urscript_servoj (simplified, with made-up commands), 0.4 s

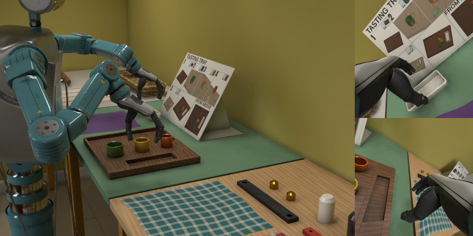R joints 32 60 -18 144 40 -104 66, 418 -301 930, 0 1 -100, 96 -30 0, 66, tips 15 6 124, 21 87 125, 4 88 126. L joints 81 70 -81 126 43 -76 77, 493 315 891, 1 0 -100, -96 -27 0, 76, tips 15 -1 124, 21 -92 125, 5 -93 126. Torso joints 249. Base. Camera 330 -1631 1400, 14 95 -30, 99 -15 -2
right: servoj([0.5623, 1.0403, -0.3218, 2.5103, 0.7040, -1.8108, 1.1519])
right: rq_move(79)
right: set_thumb([0.015, 0.006, 0.124])
right: set_index([0.021, 0.087, 0.125])
right: set_middle([0.004, 0.088, 0.126])
left: servoj([1.4102, 1.2245, -1.4099, 2.1959, 0.7558, -1.3183, 1.3433])
left: rq_move(52)
left: set_thumb([0.015, -0.001, 0.124])
left: set_index([0.021, -0.092, 0.125])
left: set_middle([0.005, -0.093, 0.126])
set_torso([0.249])
set_base([0.000, 0.000, 0.0000])

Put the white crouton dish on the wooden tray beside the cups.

right: servoj([0.5634, 1.0397, -0.3229, 2.5103, 0.7034, -1.8121, 1.1518])
left: servoj([1.4036, 1.2592, -1.4040, 2.1876, 0.7630, -1.2942, 1.3204])
left: set_thumb([0.015, 0.000, 0.125])
set_base([0.000, 0.000, 0.0002])
